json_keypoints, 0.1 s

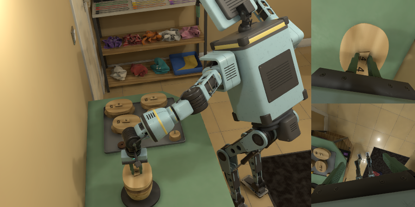R 513 -101 462, 0 0 -100, 0 -100 0, 110. L -23 831 165, 0 0 -100, 57 82 0, 25. Base. Camera -1004 1352 1395, 66 -44 -61, -60 -79 -8
{"right": {"points": [512.6, -101.4, 582.5, 512.6, -36.3, 462.5, 512.8, -166.3, 462.4]}, "left": {"points": [-23.2, 831.1, 284.6, -9.8, 849.5, 164.6, -35.5, 812.1, 164.6]}, "base": [0.0, 0.0, 0.000]}

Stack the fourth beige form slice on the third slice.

{"right": {"points": [512.7, -102.0, 582.4, 512.8, -36.9, 462.5, 512.9, -166.9, 462.4]}, "left": {"points": [-23.9, 830.7, 283.6, -17.9, 838.8, 163.6, -29.3, 822.4, 163.6]}}
